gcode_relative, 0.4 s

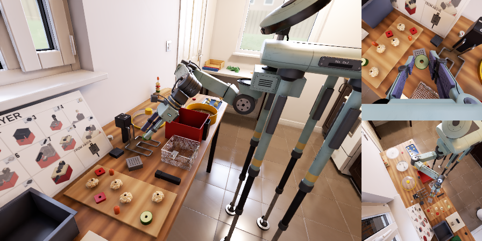R 565 411 159, 51 37 -78, 57 -82 -1, 35. Base. Camera 248 925 546, 29 -83 -48, -93 -37 7

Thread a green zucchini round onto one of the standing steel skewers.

G91 G1 X28.0 Y-105.6 Z19.0 A-0.5 B-0.3 C-8.6 S33.0
